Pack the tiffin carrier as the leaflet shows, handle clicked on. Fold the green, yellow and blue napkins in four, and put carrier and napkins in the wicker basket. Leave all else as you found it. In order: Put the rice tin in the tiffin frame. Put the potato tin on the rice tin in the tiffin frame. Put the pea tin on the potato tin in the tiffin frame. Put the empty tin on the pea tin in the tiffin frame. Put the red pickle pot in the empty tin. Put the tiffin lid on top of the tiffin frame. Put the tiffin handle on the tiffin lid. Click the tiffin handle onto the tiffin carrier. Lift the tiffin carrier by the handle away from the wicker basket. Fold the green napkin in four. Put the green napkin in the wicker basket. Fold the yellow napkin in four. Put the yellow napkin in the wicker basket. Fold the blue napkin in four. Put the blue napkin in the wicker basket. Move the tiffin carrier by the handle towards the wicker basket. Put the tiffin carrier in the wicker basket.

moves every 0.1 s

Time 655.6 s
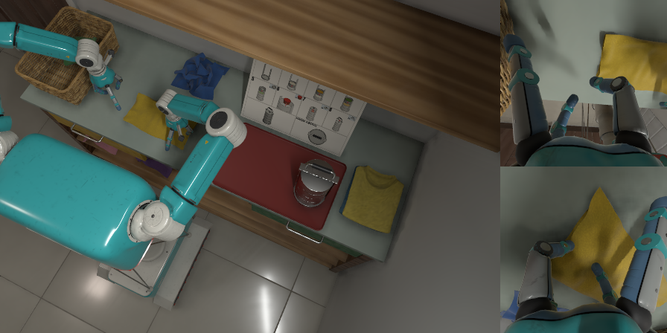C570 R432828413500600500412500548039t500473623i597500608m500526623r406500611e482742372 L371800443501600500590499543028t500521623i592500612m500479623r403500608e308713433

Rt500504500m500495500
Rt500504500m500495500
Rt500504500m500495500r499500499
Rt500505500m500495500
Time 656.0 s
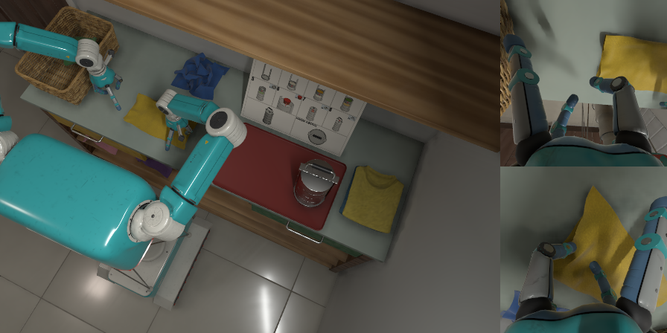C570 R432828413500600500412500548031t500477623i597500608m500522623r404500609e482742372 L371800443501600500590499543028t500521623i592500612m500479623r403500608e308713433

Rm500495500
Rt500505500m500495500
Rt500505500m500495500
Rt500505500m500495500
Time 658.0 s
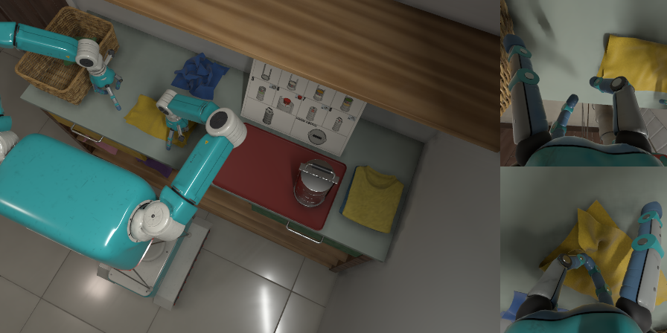C570 R432828413500600500412500548000t500501621i590500614m500507622r410500614e482742372 L371800443501600500590499543028t500521623i592500612m500479623r403500608e308713433

Ri494500504r505500503
Ri494500504
Rt500521482m500467471r502500501
R501499499t500511490i501500500m500477482r497500498
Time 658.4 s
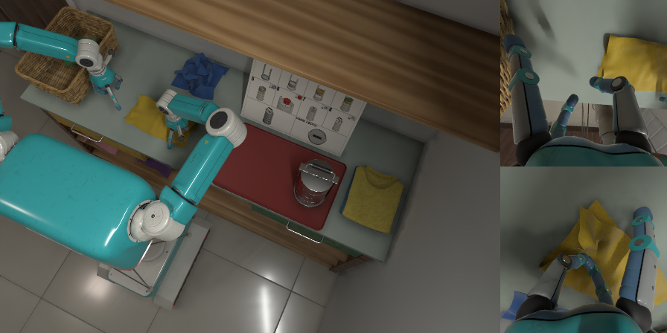C570 R432828413500600500412500548000t500501621i584500618m500507622r415500617e482742372 L371800443501600500590499543028t500521623i592500612m500479623r403500608e308713433

Rt500489500i508500494m500501496r492500495
R501499498t500478502i510500493m500519501r490500492
R502499498t500473502m500522502r493500494
Rt500478502i506500495r497500497
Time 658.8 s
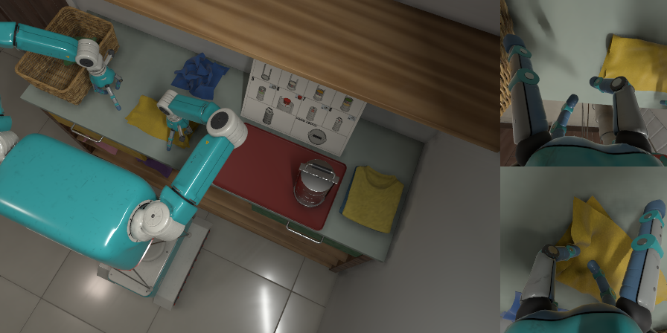C570 R433828413500600500412500548027t500480622i594500611m500521622r408500612e483742372 L371800443501600500590499543028t500521623i592500612m500479623r403500608e308713433

R502499498t500483501r498500498
R502499498t500488501i502500498m500507501r498500498
R502499498t500491501m500505501
R502500498i503500497m500505501
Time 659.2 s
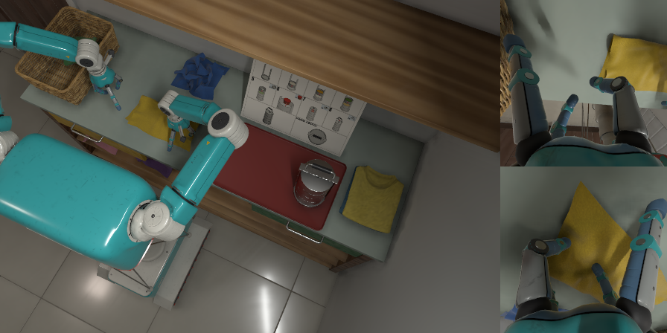C570 R434828412500600500412500548048t500466623i594500610m500528623r410500614e484741371 L371800443501600500590499543028t500521623i592500612m500479623r403500608e308713433

Rt500504499i502500498m500493498r495500495
R502500498t500516496i499500500m500479492r497500497
Rt500525490i497500502m500467482r499500499
R501499499t500525489i495500504m500469481r502500501
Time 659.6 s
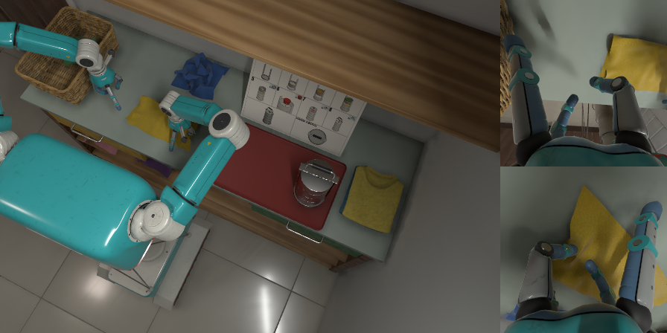C570 R434828412500600500412500548008t500484617i590500614m500506613r411500614e484742371 L371800443501600500590499543028t500521623i592500612m500479623r403500608e308713433

R501498499t500492504i502500498m500517507r496500497
R502498498i505500496
Rm500528513
hold
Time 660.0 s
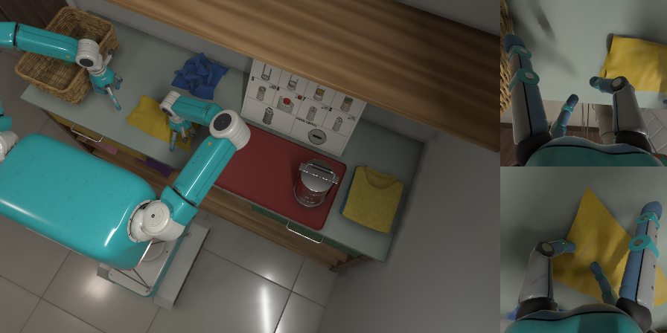C570 R435828411500600500412500548037t500474622i592500612m500525623r407500612e485741370 L371800443501600500590499543028t500521623i592500612m500479623r403500608e308713433

Rt500496501i503500497r497500497
Rt500497500i503500497m500504501r497500497
Rt500495500i503500497
Ri503500497 Lt500504500m500496500
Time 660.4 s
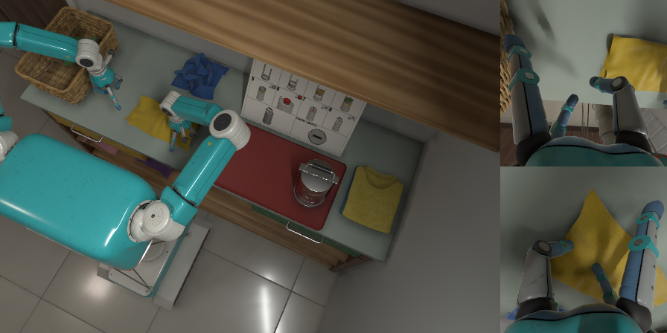C570 R435828411500600500412500548042t500471622i592500612m500527623r407500611e485741370 L371800443501600500590499543028t500521623i592500612m500479623r403500608e308713433

R500497499m500504501 L500499499500501500500
R500495499 L501500499500503500500
R500491499 L502500498500504500500
R501488499t500501501m500499500e500490498 L502501498500505501500
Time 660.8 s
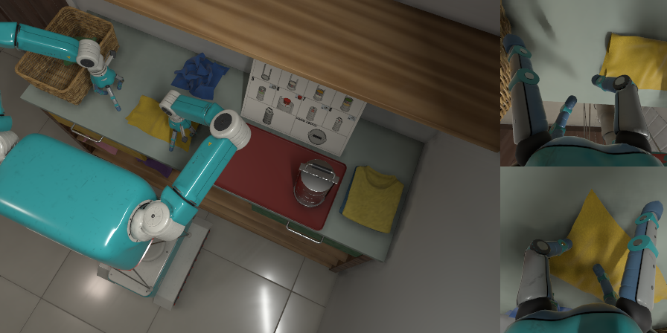C570 R435826411500600500412500548047t500469623i592500612m500531624r407500611e485740370 L372801443501600500592499539036t500525623i592500612m500475623r403500608e308713433

R502486498t500502501 L502501498500507501500
R503484497 L503502497500508500500
R504484496t500501500 L504503497500509500500
R506485495 L504503497500509500500e506501501
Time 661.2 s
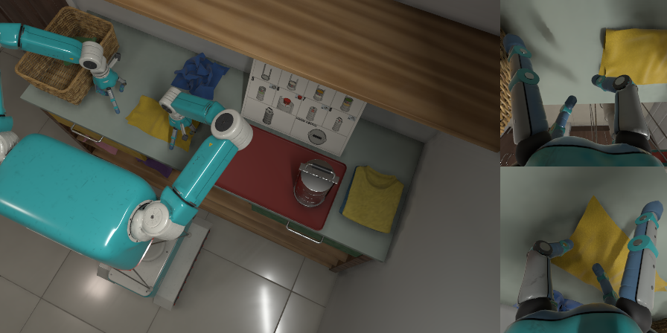C570 R437820410500600500412500548044t500471623i592500612m500529624r407500611e487736368 L373802442500600500596500527036t500525623i592500612m500475623r403500608e310714434

R508486494 L504502497500508500500
R509487494 L504502497500508500500
R509487494 L504504497500509500500
R509486494 L504504497500509500500
